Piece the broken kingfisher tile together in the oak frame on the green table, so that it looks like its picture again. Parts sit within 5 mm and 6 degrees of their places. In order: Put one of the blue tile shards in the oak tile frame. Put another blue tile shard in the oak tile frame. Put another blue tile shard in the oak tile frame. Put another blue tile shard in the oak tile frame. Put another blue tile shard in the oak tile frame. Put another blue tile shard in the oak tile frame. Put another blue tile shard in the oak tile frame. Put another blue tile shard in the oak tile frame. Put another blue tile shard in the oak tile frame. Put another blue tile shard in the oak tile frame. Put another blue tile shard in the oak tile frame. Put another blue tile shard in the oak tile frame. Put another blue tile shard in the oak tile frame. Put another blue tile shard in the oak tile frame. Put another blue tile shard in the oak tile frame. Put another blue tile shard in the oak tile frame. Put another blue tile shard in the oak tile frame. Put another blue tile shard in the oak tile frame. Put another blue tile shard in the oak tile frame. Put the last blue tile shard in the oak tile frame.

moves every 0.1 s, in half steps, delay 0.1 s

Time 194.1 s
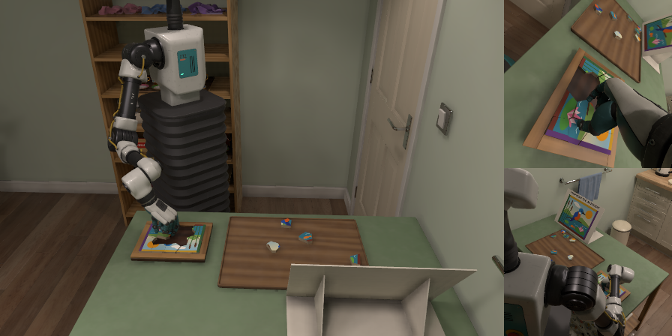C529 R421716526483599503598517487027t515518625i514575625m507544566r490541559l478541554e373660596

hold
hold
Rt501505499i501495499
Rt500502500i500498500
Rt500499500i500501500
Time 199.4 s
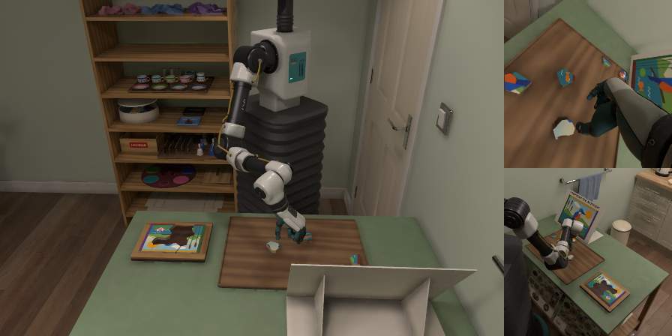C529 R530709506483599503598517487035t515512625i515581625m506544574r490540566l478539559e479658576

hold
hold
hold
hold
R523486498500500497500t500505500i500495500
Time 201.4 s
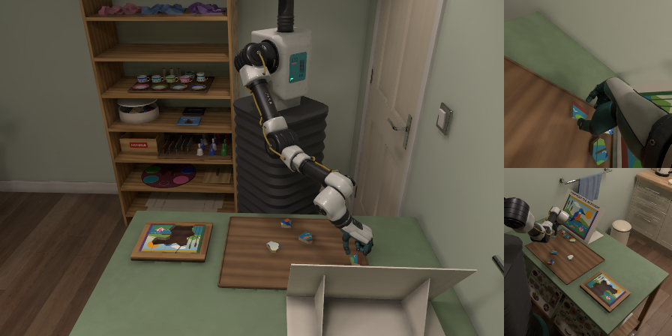C529 R584713494502600500599498488024t515520624i515573625m506544574r490540566l479539559e526649564

hold
hold
R501512501
R501524501
R501526501
R500520503
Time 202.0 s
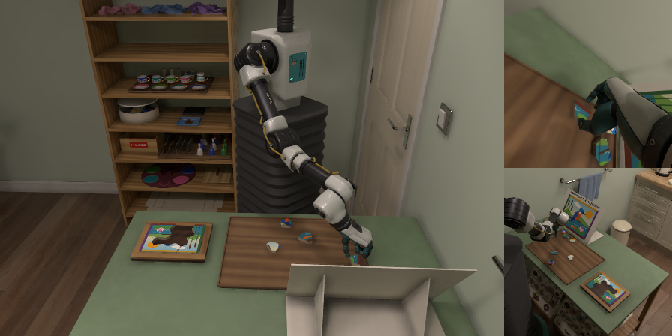C529 R584717494502600500599498488024t515520624i515573625m506544574r490540566l479539559e527647563

R500512503
R500506503
hold
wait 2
Rt500505500i499497500
hold
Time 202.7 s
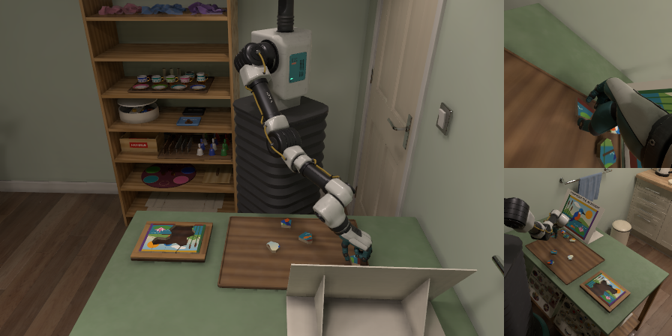C529 R584719494502600500599498488024t515520624i515573625m506544574r490540566l479539559e527647563

hold
Rt500504500i500497500
Ri500497500
Rt500503500i500497500
Rt500504500i500497500
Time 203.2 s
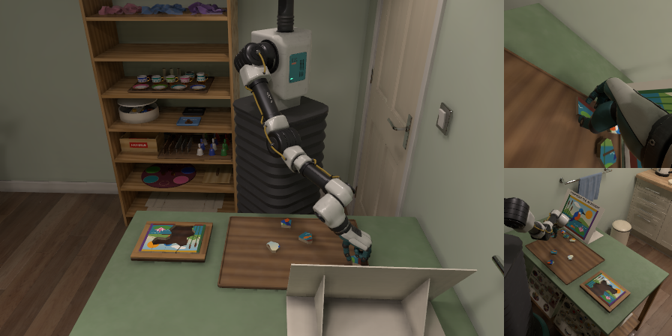C529 R584719494502600500599498488016t515526624i515570625m507543574r490540566l479539559e527647563

Rt500501500i500499500
Rt500503499i501497499m500500498r500500498l500500498
Rm500500497r500500497
Rt500504499i500496499m500500497l501500497
Ri500496500m500500497r500500497
Rm500500497l501501498
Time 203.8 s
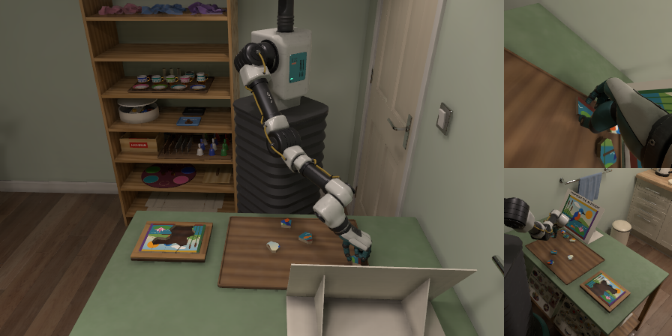C529 R584719494502600500599498488014t515527624i515569625m507544571r490540563l479539557e527647563

Rr500501498
Rt501504499m500500498r500501498l500501499
R500496503l500500499
R500484503t501505499
R500472503i501495499r500501499
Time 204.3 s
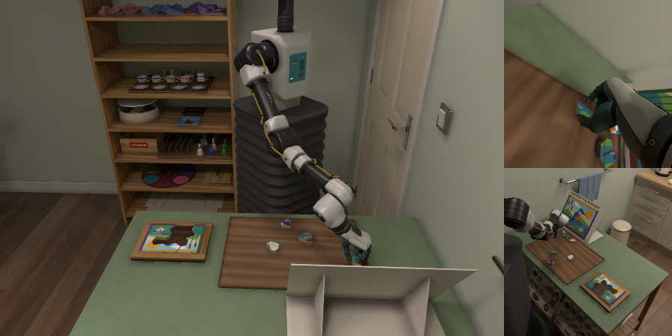C529 R584719494502600500599498488014t516527624i515569625m507544568r490541561l479540555e527647563

R500458503t500505499m500500499
R496452504l500500499
R478460509500494500500r500500499
R454470515500484500500
R421480524500472500500
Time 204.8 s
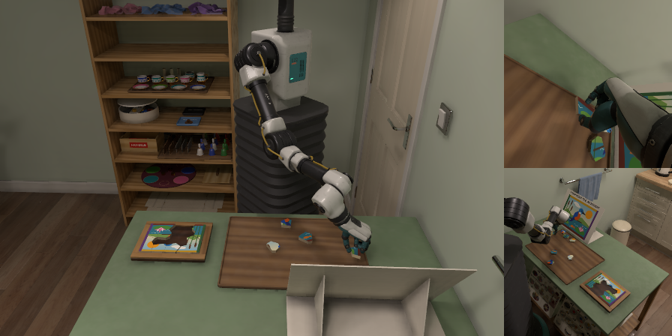C529 R580710495502600500600498492014t515527624i515569625m507544567r490542560l478540554e522651566

R398482529500464500500
R383484533500460500500
R381486534501458501500
R383488535503458500500
R384490534503458500500
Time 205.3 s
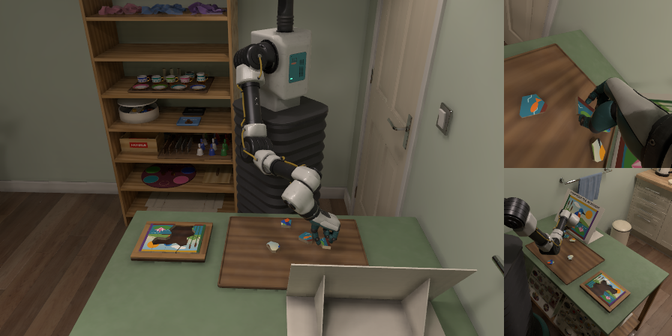C529 R553707503502600500597499524014t515527624i515569625m507544567r490541559l478540554e499656566

R381490534503458500500
R383492533500458500500
R381494534500458500500
R381496534503458500500
R383496533503460500500
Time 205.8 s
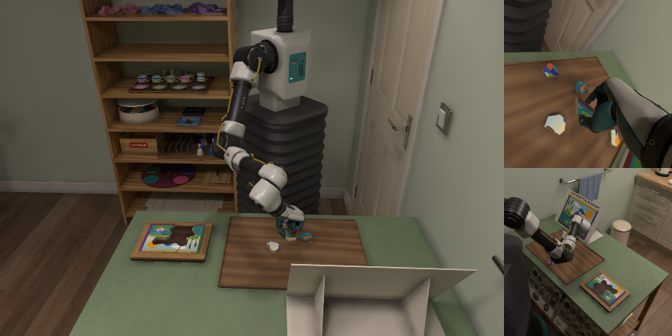C529 R524706511501600500582499557014t515527624i515569625m507544567r490541559l478540554e474651566

R384496534503460500500
R384498534500460500500
R384500534500458500500
R386500533501458501500
R386502533501460501500
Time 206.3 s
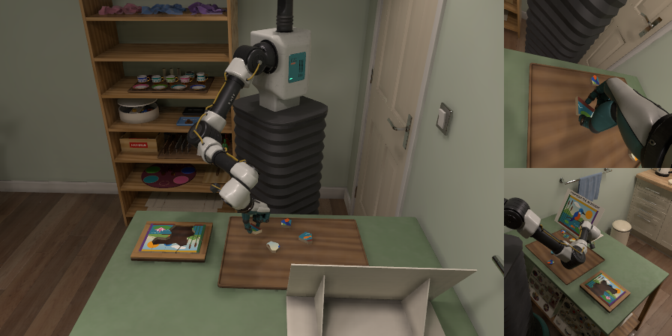C529 R498706518502600501560498580014t515527624i515569625m507544567r490541559l478540554e458644568

R383504533501460501500
R386504533501460501500
R386504533501458501500
R386506533500458500500
R383508533500460500500
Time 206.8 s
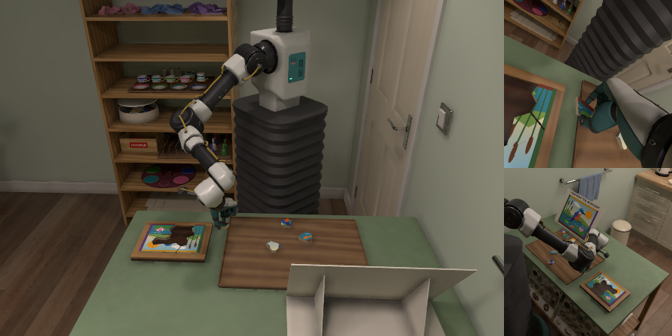C529 R466708527501600502526498597014t515527624i515569625m507544567r490541559l478540554e440629571

R386510533501460501500
R397510530501464501500
R414510525501468501500
R436510519499476501500
R458510514499484501500
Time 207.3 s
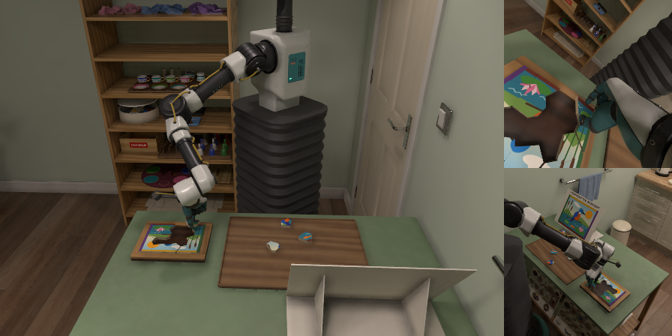C529 R442712534500600502497498600014t515527624i515569625m507544567r490541559l478540554e433620573

R480504508
R493498504501498501500
hold
R503496500
hold
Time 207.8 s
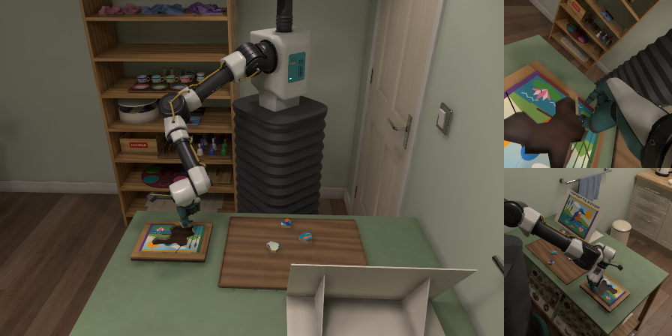C529 R439713535500600502494498600014t515527624i515569625m507544567r490541559l478540554e433620573

hold
R501496499503500500500
R503498497504498502500
R503500497
R503502500501500501500
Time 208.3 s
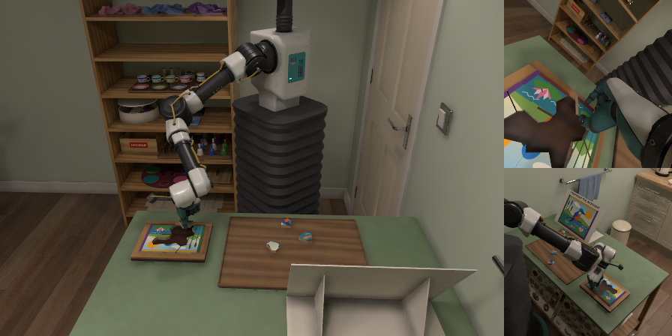C529 R439713535499600504493496600014t515527624i515569625m507544567r490541559l478540554e435623574

R503510500
R504516502
R501514501
R501506501
hold
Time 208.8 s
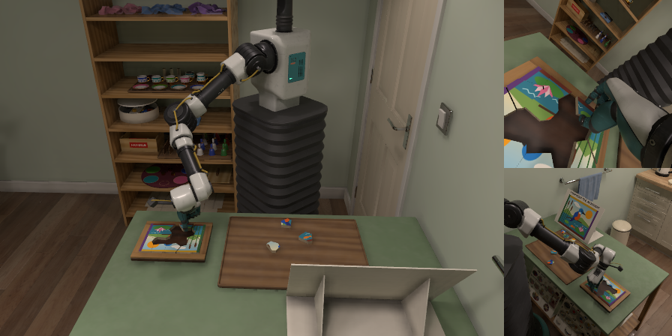C529 R439716535499600505494495600014t515527624i515569625m507544567r490541559l478540554e437629575

R504496502500500500500
R504496502508500500500
R506498500514500501500
R506500500513500502500
hold
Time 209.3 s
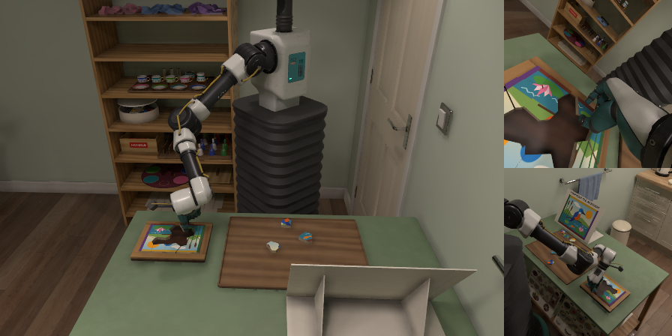C529 R440717535500599511494489599014t515527624i515569625m507544567r490541559l478540554e440632574

hold
hold
Rt501502500i500497500
Rt500501500i500499500
Rt500498500i500502500
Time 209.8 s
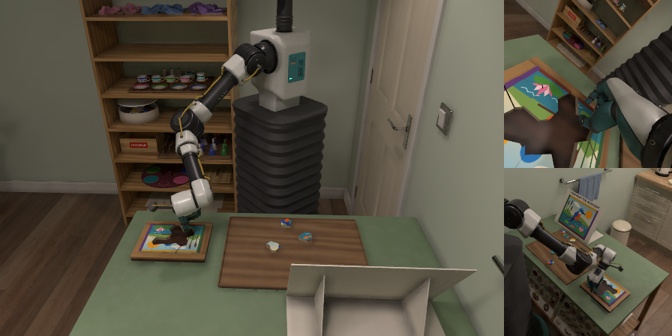C529 R440717535499599512494488599014t516527624i515569626m507544567r490541559l478540554e442634574

Rt500496500i500504500
hold
Rt500497500i500502500m500500502r500500501l500500501
Rt500497500m500500504r500499503l500499503
Rm500500505r500499505l500499504
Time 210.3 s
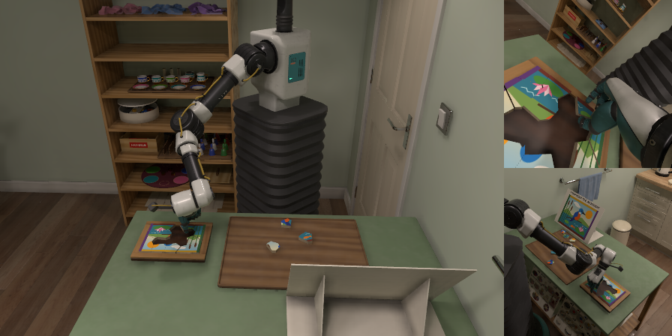C529 R440717535499599512494488599020t515523624i515573626m507543569r490541560l478540555e442634574

Rm500500505r500499505l501499504
Rr500500502l501500502
Rr500500502l501500502
Rl500500501
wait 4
R504496502
hold
hold
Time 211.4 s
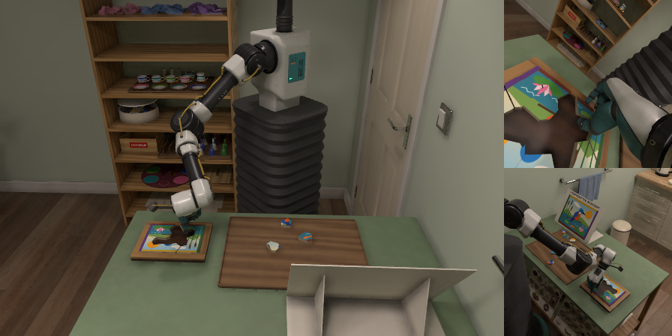C529 R440717535499599512494488599022t515521624i515573626m507543574r490540566l479539559e442634574

hold
R501486501
R501476501
R501468501
R506466500t500496500i500504500
R519466496500508500500
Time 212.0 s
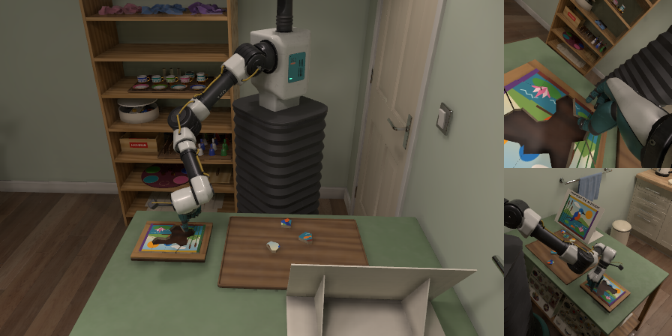C529 R440714535499599512494488599022t515521624i515573626m507543574r490540566l479539559e440631574

R539470491499518499500
R564476484499528499500
R583478478497536500500
R594482475497542500500
R596484474497544500500
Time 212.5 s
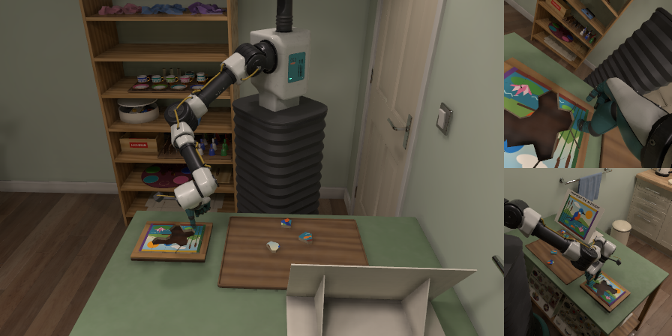C529 R451708531501599510510490599028t515517624i515577626m507543574r490540566l479539559e439627571

R594488475497542500500
R594490475496542501500
R594494475496542501500
R594496475496542501500
R596500474497542500500
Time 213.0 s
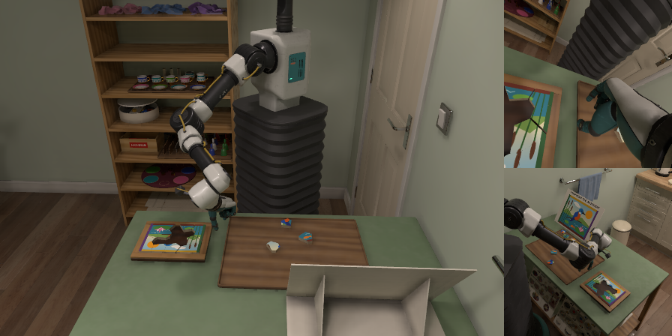C529 R476706524503600507548493587028t515517624i515577626m507543574r490540566l479539559e446633568

R594502475496542501500
R594506475496542501500
R594508475496542501500
R596510474496542501500
R591512475497542503500
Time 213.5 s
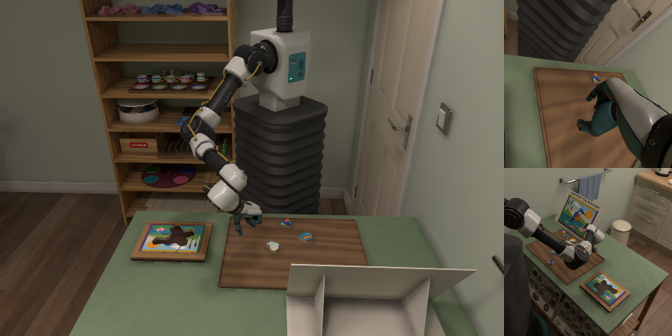C529 R499708516503600503576496565028t515517624i515577626m507543574r490540566l479539559e455642568

R584514479497538503500
R571516483499532501500
R553514486497524500500
R536514491497516500500
R519508496
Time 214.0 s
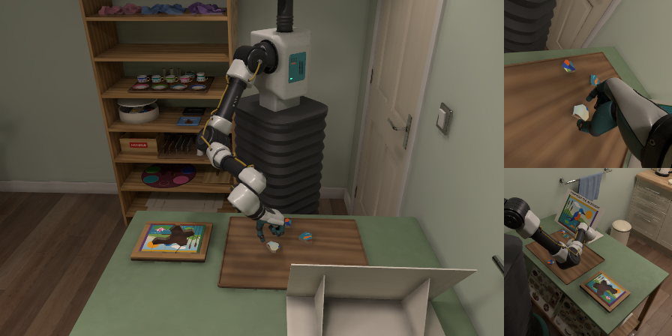C529 R516711511502600502591498542028t515517624i515577626m507543574r490540566l479539559e465649569

hold
hold
hold
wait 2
R501498501500502500500
R499498501
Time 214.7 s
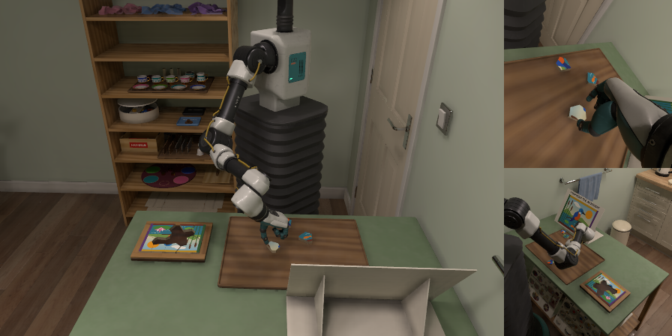C529 R518713511502600500592498539028t515517624i515577626m507543574r490540566l479539559e467651570

hold
hold
hold
R503510503
R503524503
R503528503
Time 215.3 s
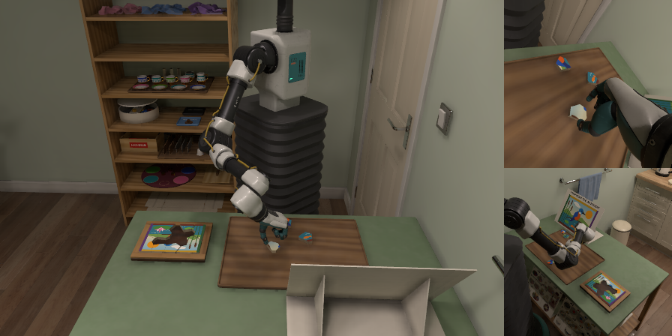C529 R518714511502600501592498539028t515517624i515577626m507543574r490540566l479539559e468651570

R501520501
R501512501
R500506500
R501502501
hold
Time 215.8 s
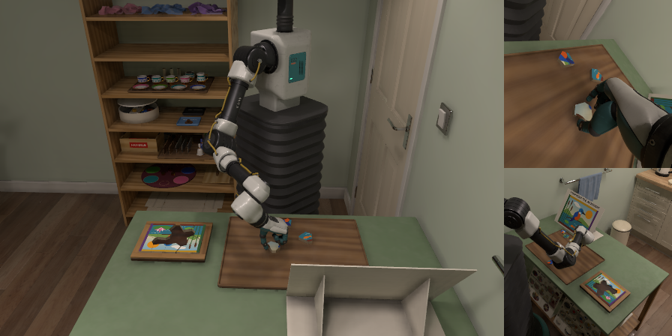C529 R518719511502600501592498539028t515517624i515577626m507543574r490540566l479539559e470652570

hold
Rt500506500i500495500
hold
Ri500495500
Rt500504500i500495500
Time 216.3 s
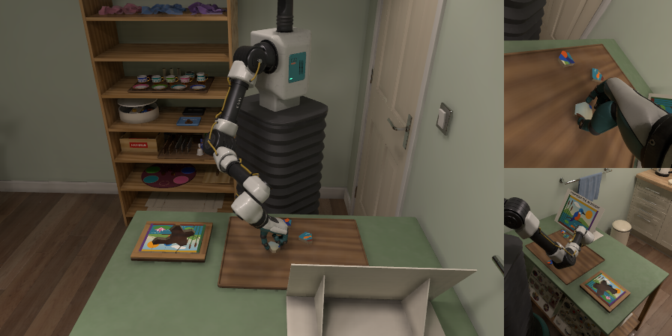C529 R518719511502600501592498539020t515523624i515571626m507543574r490540566l479539559e470653571

Rt500503500i500495500
Rt500499500i500499500
Rt500503499i500495498m499500499r500500499l500500499
Rt500505499i500494498m500500497r500500497l501500498
Rt500507499l501500497
Rm500500497r500500497
Rm500500497r500500497l500500498
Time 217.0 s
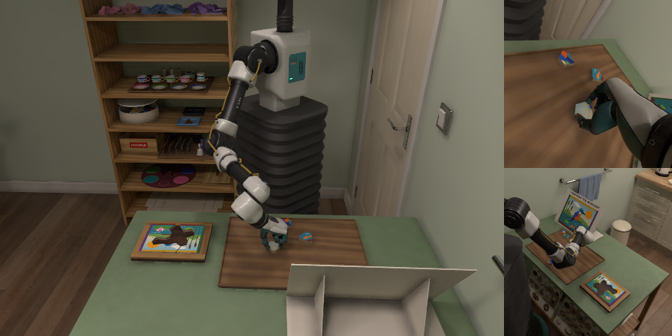C529 R518719511502600501592498539018t515523624i515569625m507544571r490540563l479539557e470653571

Rm500500497l500501498
Rm500500497r499501498
hold
R501490501r500501498l500501499
R501478501
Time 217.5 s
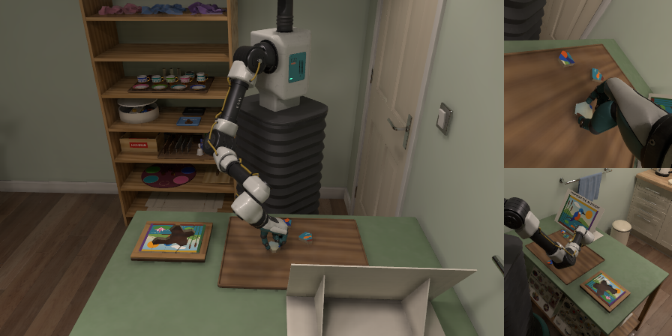C529 R518719511502600501592498539018t515523624i515569625m507544567r490541560l479540555e470652571

R501466501
R500456500
R499458501500504500500
R494470503501512501500
R489482502501522501500
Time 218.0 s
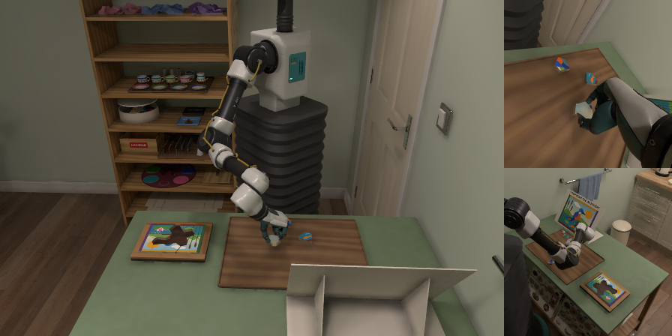C529 R517711511502600501593498536018t515523624i515570625m507544567r490541559l479541554e464650570

R484486501500534500500
R482488501499540499500
R479488501499542499500
R479488501500542500500
R479490501500544500500
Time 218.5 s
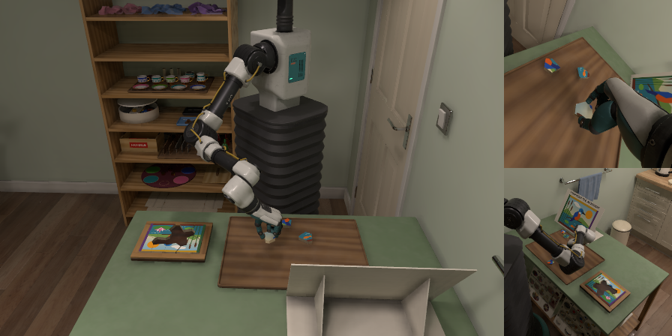C529 R513709511502600500600498508018t515523624i515570625m507544567r490541559l479541554e453645574

R480492499500544500500
R480492499499542499500
R479492501500542500500
R479494501500544500500
R477494499500544500500
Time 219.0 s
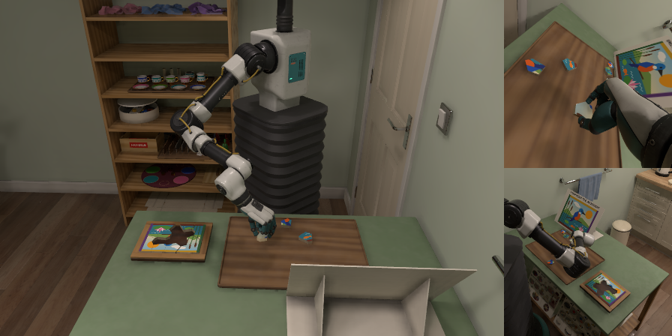C529 R508707510502600500596498471018t515523624i515570625m507544567r490541559l479541554e441636578

R477494499499542501500
R479494501499542501500
R479494501500544500500
R477494499500544500500
R477494499500542500500
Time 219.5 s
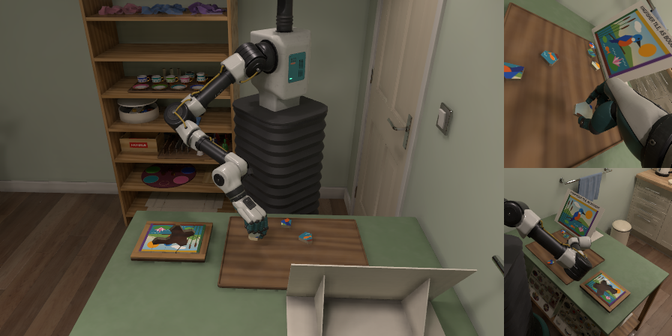C529 R501706510501600499579498438018t515523624i515570625m507544567r490541559l479541554e435631583

R476494501500542500500
R475496499500544500500
R475496499499544501500
R475496499499544501500
R473496500500544500500
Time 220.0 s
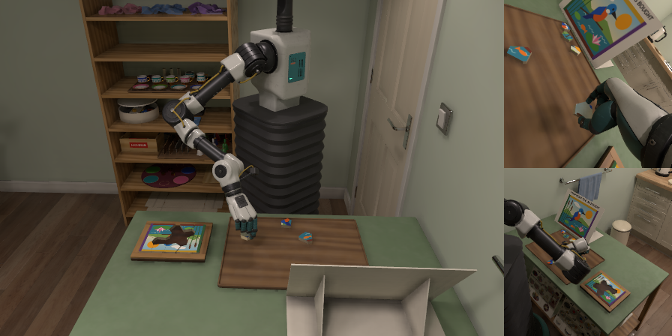C529 R494705510500600498548498412018t515523624i515570625m507544567r490541559l479541554e432630589

R472498499500544500500
R470498500500542500500
R469498499500544500500
R469496499500542500500
R469498499499544501500
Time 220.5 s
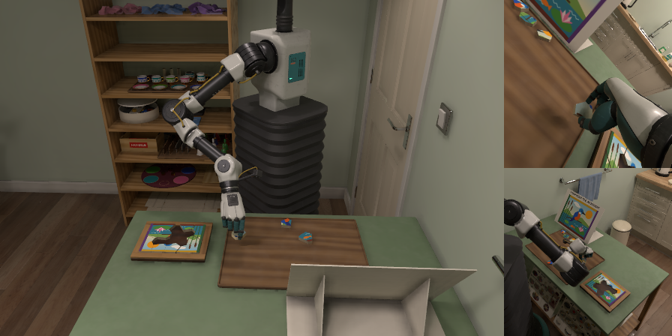C529 R487705510501600498516498401018t515523624i515570625m507544567r490541559l479541554e431630591

R467498500500542503500
R467500500501544501500
R465498500500542500500
R463500501500544500500
R463500501501542501500
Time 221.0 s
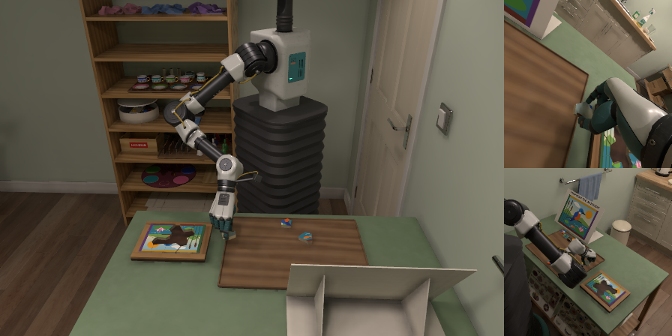C529 R478706510500600498480498402018t515523624i515570625m507544567r490541559l479541554e432632593

R463500501501542501500
R462500503500544503500
R460502504499544501500
R460502504500542500500
R459502503500542500500
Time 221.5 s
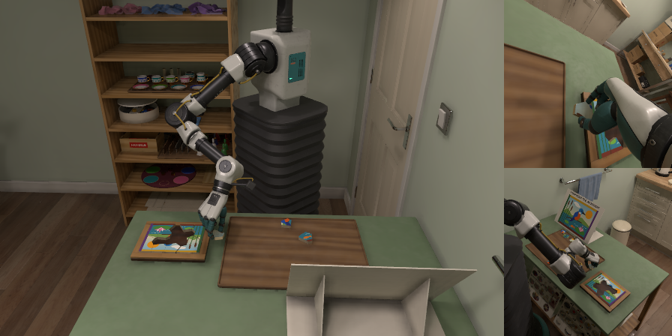C529 R468707511499600498445498416018t515523624i515570625m507544567r490541559l479541554e433634593

R456502503501542501500
R455502504501542501500
R456502505501542501500
R454504507500544500500
R454504507500544500500
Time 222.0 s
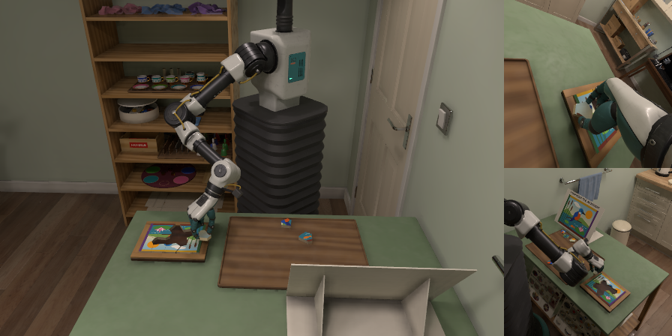C529 R455708512499600499417499444018t515523624i515570625m507544567r490541559l479541554e433633590

R452504507501542501500
R452506507501542501500
R452506507500542500500
R454506507500540500500
R460508507501536501500
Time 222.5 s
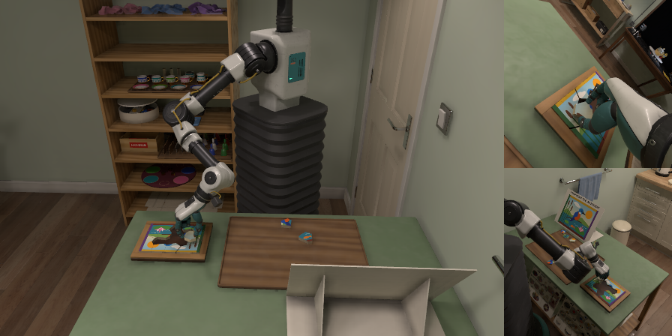C529 R443710514499600500403499478018t515523624i515570625m507544567r490541559l479541554e433630586

R470508506500530503500
R480508505499520501500
R489504502500512500500
hold
hold
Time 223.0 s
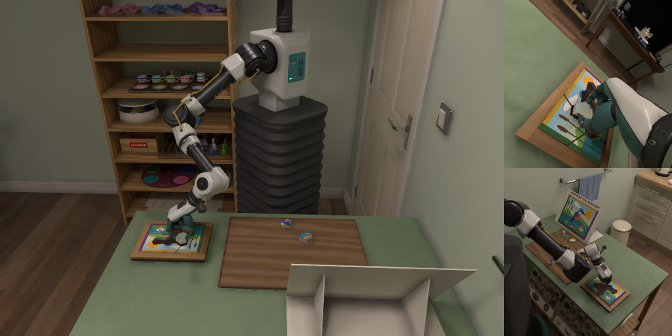C529 R437713515499600500400499494018t515523624i515570625m507544567r490541559l479541554e434632585

R501496501
hold
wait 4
R504496499
hold
hold
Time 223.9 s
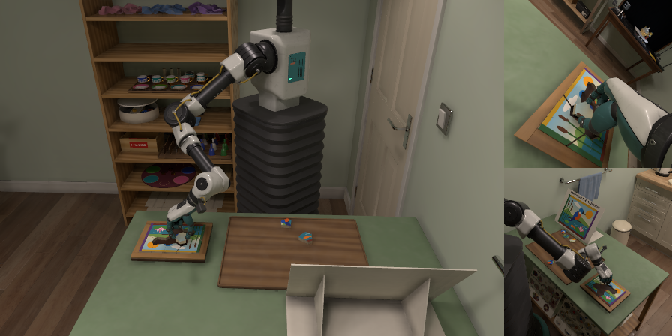C529 R437712515498600500400498494018t515523624i515570625m507544567r490541559l479541554e434632585

hold
R500502500500500497500
R500506500499498496500
R500508500
R501508501
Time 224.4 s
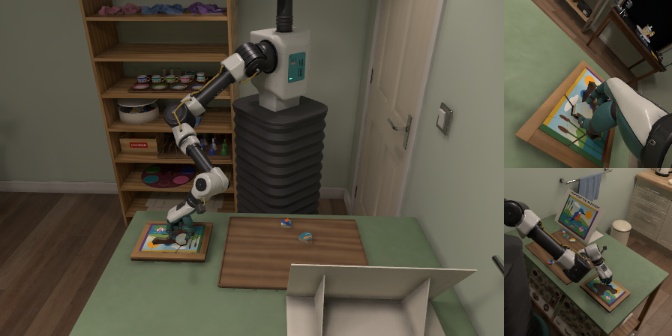C529 R437714515500600500400500493018t515523624i515570625m507544567r490541559l479541554e434632586

R503506500
R504500499
R506496495
hold
R506498497
